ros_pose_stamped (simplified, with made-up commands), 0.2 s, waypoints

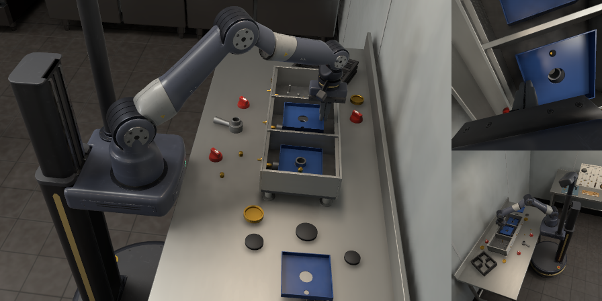R 590 291 122, 0 0 -100, -100 2 0, 1. Base. Camera 437 -966 1095, -9 73 -67, 99 12 0
pose: {position: {x: 0.5895, y: 0.2914, z: 0.1215}, orientation: {x: 0.701, y: -0.713, z: 0.000, w: 0.001}}
gripper: {position: 0.0012}
base: {forward: 0.0000, left: 0.0000, turn_left: 0.000}

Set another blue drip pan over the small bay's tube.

pose: {position: {x: 0.5886, y: 0.2917, z: 0.1134}, orientation: {x: 0.701, y: -0.713, z: -0.001, w: 0.002}}
gripper: {position: 0.0001}
base: {forward: 0.0001, left: -0.0001, turn_left: 0.000}
